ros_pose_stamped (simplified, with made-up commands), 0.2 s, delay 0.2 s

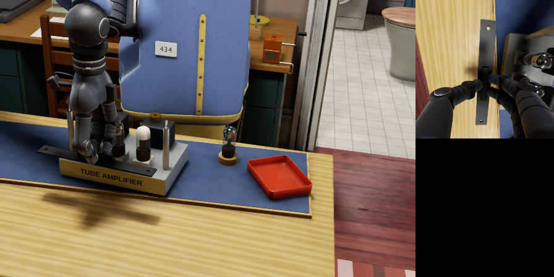R 748 -160 140, -1 1 -100, -96 27 2, 9, tips 0 -16 175, 15 15 177, -15 15 177. Camera 1725 33 725, -87 3 -49, 1 100 5
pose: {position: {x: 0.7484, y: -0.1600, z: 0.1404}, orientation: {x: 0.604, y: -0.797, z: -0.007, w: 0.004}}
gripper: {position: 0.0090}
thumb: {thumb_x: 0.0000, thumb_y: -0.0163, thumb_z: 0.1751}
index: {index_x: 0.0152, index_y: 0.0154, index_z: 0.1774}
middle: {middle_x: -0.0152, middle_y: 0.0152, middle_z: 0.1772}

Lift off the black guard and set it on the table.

pose: {position: {x: 0.7915, y: -0.1721, z: 0.0597}, orientation: {x: 0.605, y: -0.796, z: -0.004, w: -0.001}}
gripper: {position: 0.0000}
thumb: {thumb_x: 0.0000, thumb_y: -0.0080, thumb_z: 0.1717}
index: {index_x: 0.0152, index_y: 0.0083, index_z: 0.1748}
middle: {middle_x: -0.0152, middle_y: 0.0085, middle_z: 0.1750}
